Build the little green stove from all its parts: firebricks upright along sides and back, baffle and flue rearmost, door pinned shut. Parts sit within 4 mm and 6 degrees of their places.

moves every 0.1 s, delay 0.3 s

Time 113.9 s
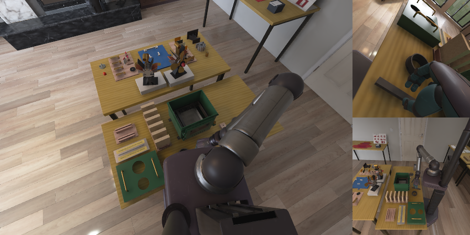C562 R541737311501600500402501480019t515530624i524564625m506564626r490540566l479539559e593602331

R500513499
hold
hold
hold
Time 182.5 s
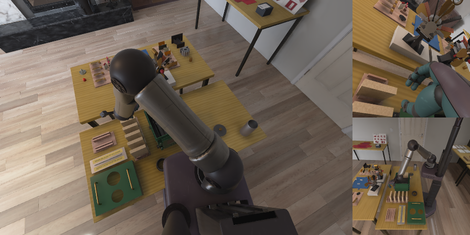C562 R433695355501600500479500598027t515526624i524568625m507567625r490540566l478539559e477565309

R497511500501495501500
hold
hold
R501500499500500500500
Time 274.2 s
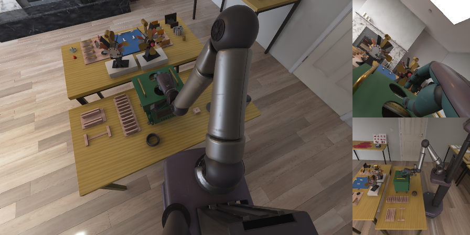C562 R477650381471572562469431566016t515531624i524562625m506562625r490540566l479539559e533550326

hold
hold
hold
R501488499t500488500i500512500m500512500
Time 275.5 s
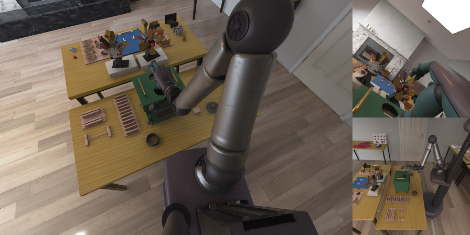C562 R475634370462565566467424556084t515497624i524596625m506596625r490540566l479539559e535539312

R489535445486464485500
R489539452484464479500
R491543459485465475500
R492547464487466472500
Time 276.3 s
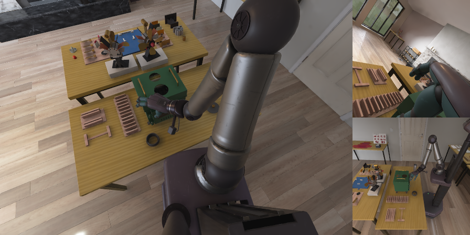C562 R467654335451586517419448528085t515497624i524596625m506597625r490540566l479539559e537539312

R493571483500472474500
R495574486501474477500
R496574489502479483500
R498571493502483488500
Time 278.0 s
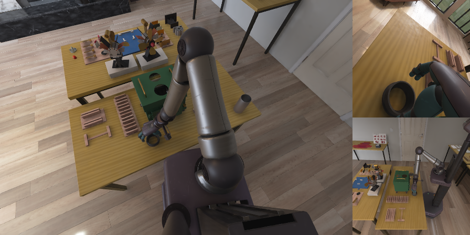C562 R465707324500600500404500474085t515497624i524596625m506597625r490540566l479539559e514570340

R501516499
R501511499
R501506499
hold
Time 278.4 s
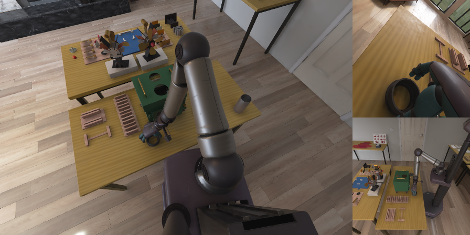C562 R465713324500600500404500474085t515497624i524596625m506597625r490540566l479539559e512577342

hold
hold
Rt500505500i500495500m500495500
hold
Ri500495500m500495500
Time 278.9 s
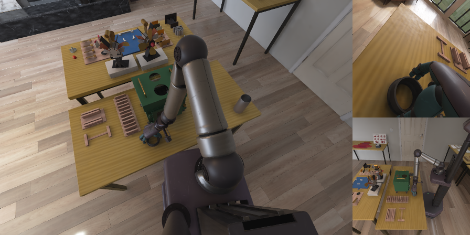C562 R465715324500600500403500474085t515497624i524596625m506597625r490540566l479539559e512578343

Rt500504500i500495500m500495500
Rt500504500i500495500m500495500
Rt500504500i500495500m500495500
Ri500499500m500499500
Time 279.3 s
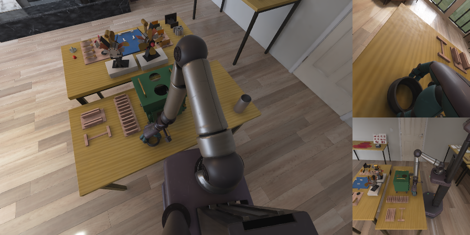C562 R465715324500600500403500474074t515502624i524591625m506591625r490540566l479539559e512578343

Rt500511500i500495500m500496499r500500498l500500498
Rt501519500i499492500m500492499r500500497
Rt501522499i499490500m500490499l501500497
R501494499t501522499i499488500m500489499r500500497
R501485499r500500497l501501497
R500470499r500500497
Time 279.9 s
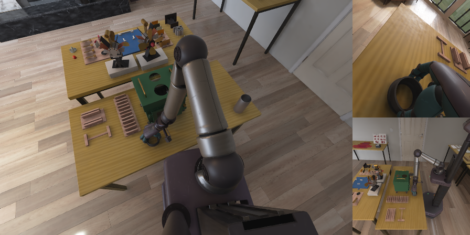C562 R465715324500600500403500474068t515505624i524588625m506588625r490540564l479539558e512578343

R500453500r500500497l500500498
R500439500r500500497l500500498
R501429499
R501424498
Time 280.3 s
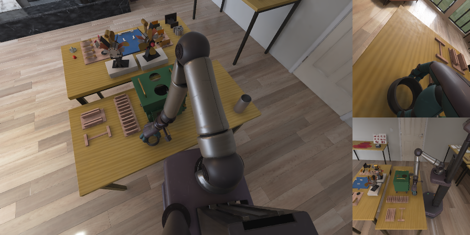C562 R465708324500600500403500474068t515505625i524587625m506588625r490540560l479540554e514572340

R501423498r499501498l500501499
R502423499
R502422500499501499500
R502423503499502499500r500502499l500501499
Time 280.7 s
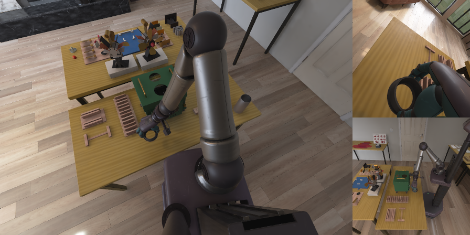C562 R464686324499600501404500474068t515505625i524587625m506588625r490540558l479540552e518551324

R502423509499503499500
R503427520500505500500
R504432532500506500500
R505440544500507500500
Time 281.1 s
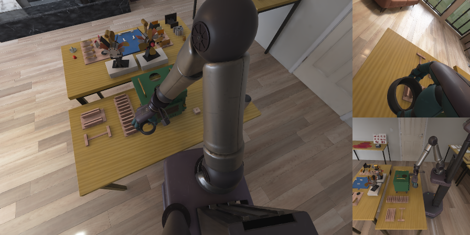C562 R465662325500600500403500475068t515505625i524587625m506588625r490542556l478542551e521535301

R506448554499508500500
R507458562500508500500
R507466567500509500500
R507475571500509500500
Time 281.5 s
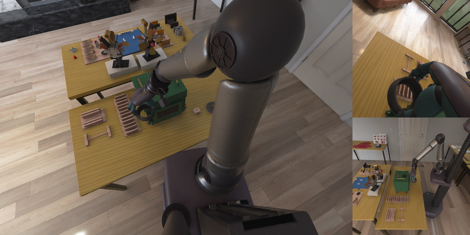C562 R465644335500600500402500480068t515505625i524587625m506588625r490542556l478542551e525531291

R507482573500509500500e494514537
R508489575500509500500
R508496575500509500500
R508504574501509500500
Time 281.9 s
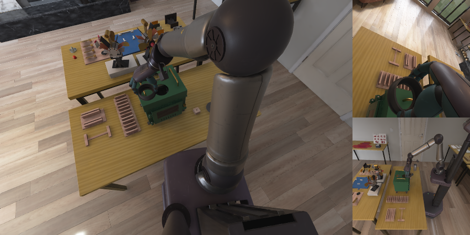C562 R467634356500600500401500490068t515505625i524587625m506588625r490542556l478542551e524532294

R508513573501509500500
R507524565501509500500
R506536552501508500500
R504542534501507500500e497529535
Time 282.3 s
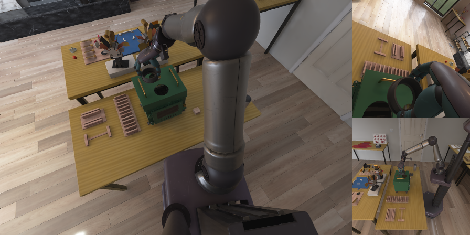C562 R468633379500600499400500499068t515505625i524587625m506588625r490542556l478542551e521539308

R503540518e499522526
R502530507
R502517501
R501507499
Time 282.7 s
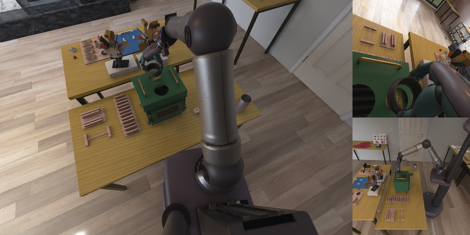C562 R470644395501600500400501508068t515505625i524587625m506588625r490542556l478542551e518548321

hold
hold
hold
R501503499
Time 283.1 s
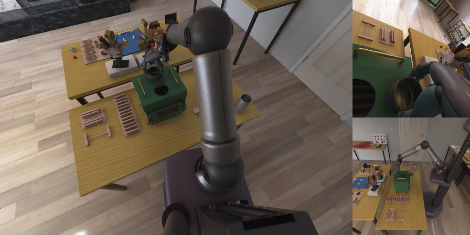C562 R470651396500600500400500509068t515505625i524587625m506588625r490542556l478542551e518552325

R501506499500500501500
R501510499
R501510499
hold
hold
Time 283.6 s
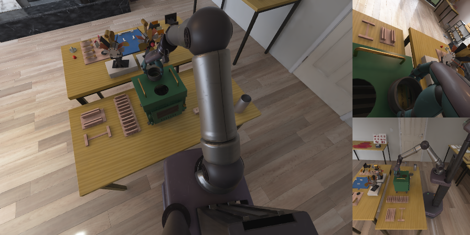C562 R470652396500600500400500509068t515505625i524587625m506588625r490542556l478542551e518553326

hold
hold
R502499499t500516499i499492500m500492499
R502497499t500506500i500497500m500497500
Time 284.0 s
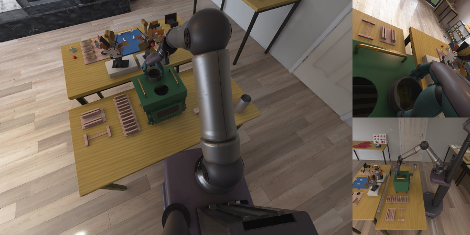C562 R470654396500600500400500509068t515505625i524587625m506588625r490542556l478542551e518553327

R502491499t500499500i500501500m500501500
R501484499t500497500i500503500m500503500
R501478499t500495500i500505500m500505500
R501477499t500493500i500509500m500508500r500499502l501498502
R501484499t500496500i500507500r500498506l501498505
Ri500503500r500500505l500499504
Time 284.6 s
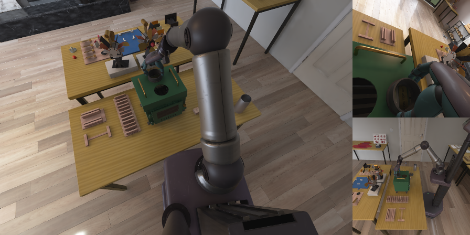C562 R470651396499600500400499509075t515501624i524590625m506591625r490542556l478542551e518552325

R501496499m500501500r500499503l500499503
Rr500500502l500500502
Rr500500502
Rr500500502l500500502
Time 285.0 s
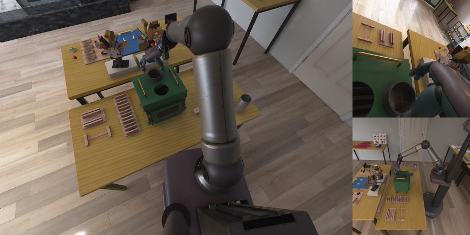C562 R470647396500600500400500509085t515497624i524597626m506597625r490541561l478540556e518551324

R502498499t500506500i500495500m500494500r500499503l501500503
R507490498500501500500t500512500i500489500m500488500r500499503
R514482497500502500500t500512500i500489500m500488500
R531475495500504500500t500511500i500489500m500488500
R547475493500506500500t500511500i500489500m500488500
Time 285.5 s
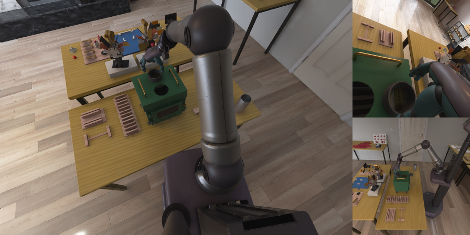C562 R470647396500600500400500509078t515500625i524593626m506594625r490540565l479539559e518551324

R562480491500507500500t500510500i500489500m500488500e526481480
R569487489500508500500t500509500i500488500m500488500e528483482
R573495488500507500500t500509500i500494500m500495500
R574502488500507500500t500503500i500495500m500496500
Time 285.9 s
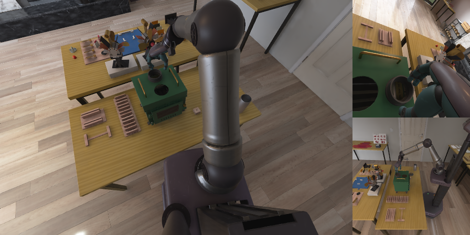C562 R481639395500600500401500514045t515517625i524577626m506575625r490540566l479539560e523545318

R574508488500507500500t500504500
R574514488500507500500t500502499i500497499m500497499
R572519488499506500500t501509498i499494499m500495498r500500498l500500498
R571524488499506500500t500501500i499500500m501500500r499500500l500499500
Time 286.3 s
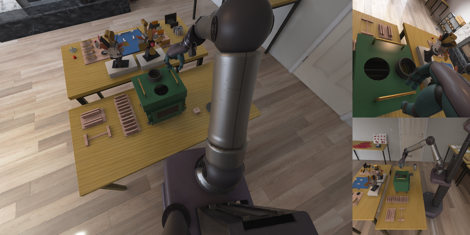C562 R501639392500600501402499521031t515523625i524569626m506569626r490540566l479539560e529542315

R568529489499506500500i500501501m500502501r500500501e526508511
R566535489500506500500r500500501l500500501e528512514
R562540490500506500500m500501500e529516517
R559545490500505500500e529520521
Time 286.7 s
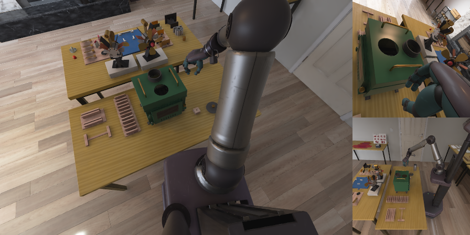C562 R526646389499600500404499529025t515527624i523567625m506567625r490540566l479539559e538542315

R554550491500505499500e530524524
R550555492500505499500
R543560493500505499500
R538563493500504500500
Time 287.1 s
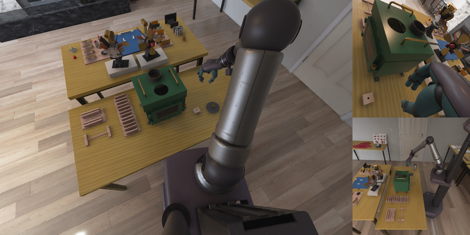C562 R542657386499600500406499534027t515526624i524567626m506568625r490540566l479539560e545546320

R531567494500504500500
R525569495501503500500
R518569496501503500500e529547524
R513566496e527547521
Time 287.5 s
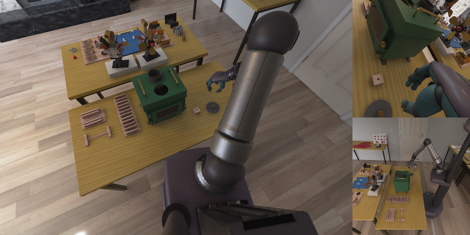C562 R556676385499600499408500538027t515526624i524567626m506568625r490540566l479539560e554555328

R508556497500502499500e521541517
R504543498
R501526499
hold
